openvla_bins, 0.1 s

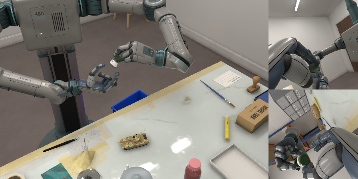R -93 -69 1040, 61 -75 -27, 79 54 29, 48, tips 15 16 122, 23 79 123, 7 79 123, -9 32 78, -18 32 70. L -50 -123 1019, -79 22 58, 60 49 63, 17, tips 14 -30 123, 24 -57 122, 6 -67 124, -8 -29 65, -16 -31 57. Camera 1565, -1 -78 -63

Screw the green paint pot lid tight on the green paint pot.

130 125 127 128 128 128 133 128 129 128 128 128 128 128 128 128 128 128 128 128 128 128 128 128 128 128 128 128 5 128 128 128 128 128 128 128 128 128 128 128 128 128 128 128
